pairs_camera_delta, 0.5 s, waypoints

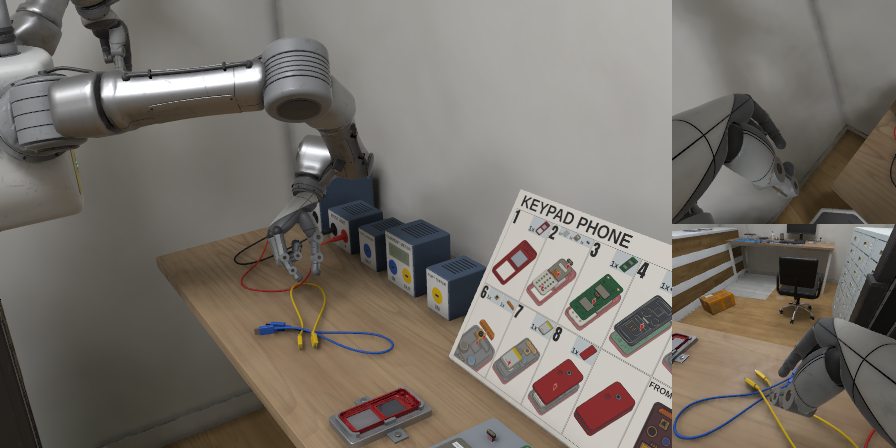R -55 85 1290, 33 94 -11, -88 26 -40, 9, tips 16 33 134, 16 68 136, 7 47 80, -11 43 72. L -436 -310 1474, 16 93 34, 12 33 -94, 10, tips 17 -32 122, 18 -69 123, 7 -47 80, -11 -43 71. Base. Camera 670, -8 -92 -38

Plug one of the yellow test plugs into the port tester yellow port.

R: position x=+7 y=+56 z=-18 rotation rx=-0.5 ry=+17.0 rz=+8.2 grip=-1 thumb thumb_x=+0 thumb_y=+1 thumb_z=+1 index index_x=+0 index_y=-1 index_z=+0 middle middle_x=+1 middle_y=+0 middle_z=+0 ring ring_x=+0 ring_y=+0 ring_z=+0 | L: position x=+0 y=+0 z=+0 grip=-1 thumb thumb_x=+0 thumb_y=+1 thumb_z=+0 index index_x=+0 index_y=+0 index_z=+0 middle middle_x=+0 middle_y=+0 middle_z=+0 ring ring_x=+0 ring_y=+0 ring_z=+0 | base forward=+0 left=+0 turn_left=+0.0
